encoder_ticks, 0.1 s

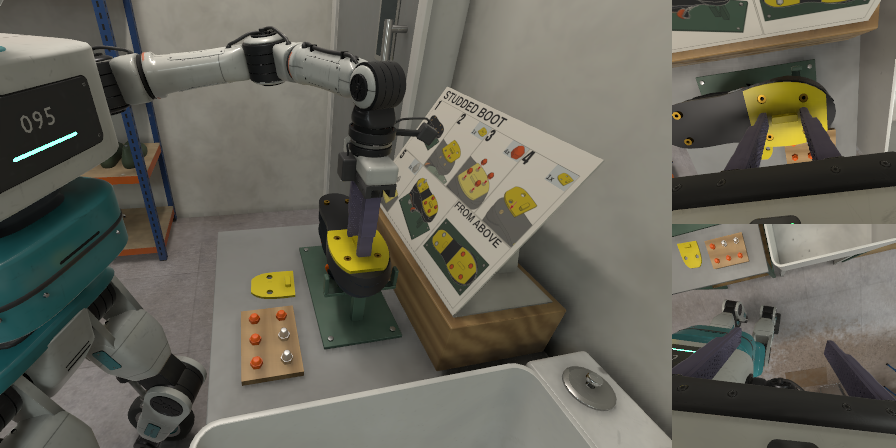R joints -17 129 76 110 -31 114 -114, 236 -229 447, 0 0 -100, 0 -100 0, 128. L joints 101 23 -96 72 100 -91 -111, 551 132 174, 0 0 -100, 35 -94 0, 49. Torso joints 325. Base. Camera 549 -387 536, -7 84 -54, 99 12 6
1850,3516,2908,3296,1694,3342,752,128,3196,2309,953,2867,3188,1007,786,49,325,0,0,2048

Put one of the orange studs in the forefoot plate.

1851,3516,2908,3297,1694,3342,752,128,3213,2309,966,2868,3196,986,790,49,325,0,0,2048
